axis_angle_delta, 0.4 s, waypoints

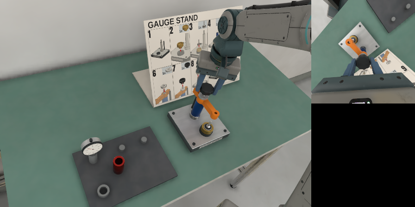R 385 -317 1028, 1 0 -100, 89 46 1, 43. Base. Camera 280 222 1537, 28 -58 -77, -80 -58 15

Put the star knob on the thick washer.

position: 0.0 0.0 -0.6; gripper: 3.3
base: 0.0 0.0 0.0
